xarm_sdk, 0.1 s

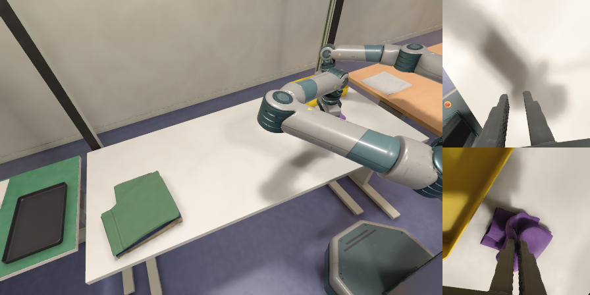R 701 -100 76, -33 0 -94, -89 -33 31, 8. L 494 171 142, 0 0 -100, 90 -44 0, 24. Base. Camera -36 863 886, 65 -27 -71, -46 -88 -9
right.set_servo_cartesian([700.8, -99.7, 76.3, 161.7, 6.0, -71.8])
right.set_gripper_position(51)
left.set_servo_cartesian([494.4, 171.5, 142.2, -180.0, -0.1, 64.2])
left.set_gripper_position(161)
base.move(0.0, 0.0, 0.0)

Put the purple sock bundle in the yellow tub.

right.set_servo_cartesian([714.9, -97.8, 59.1, 159.4, 7.3, -70.6])
right.set_gripper_position(35)
left.set_servo_cartesian([494.5, 171.6, 142.1, -180.0, 0.0, 64.2])
base.move(0.0, 0.1, 0.0)
